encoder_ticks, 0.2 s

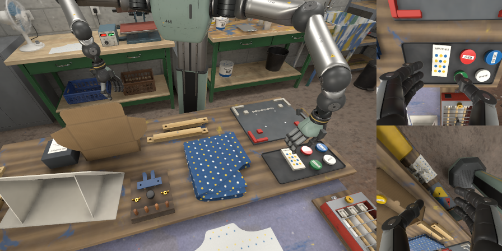R joints 107 67 -124 122 -63 2 -37, 416 -294 148, 0 17 -98, -100 0 0, 62, tips 0 -41 145, 23 39 147, 0 39 147, -23 39 147. L joints 97 64 -126 58 -65 18 22, 500 641 110, 1 0 -100, -43 90 -1, 64, tips 0 41 145, 23 -41 147, 0 -40 147, -23 -40 147. Torso joints 861. Base. Camera 1094 328 717, -68 -20 -71, -28 96 -1
3267,2806,642,3441,1329,2073,1631,62,0,-41,145,23,39,147,0,39,147,-23,39,147,3155,2781,609,2712,1311,2254,2302,64,0,41,145,23,-41,147,0,-40,147,-23,-40,147,861,0,0,2048

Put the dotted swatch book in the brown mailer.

3268,2806,642,3441,1328,2075,1631,62,0,-41,145,23,39,147,0,39,147,-23,39,147,3089,2771,649,2682,1335,2252,2296,70,0,44,145,23,-43,147,0,-43,147,-23,-43,147,860,0,0,2048
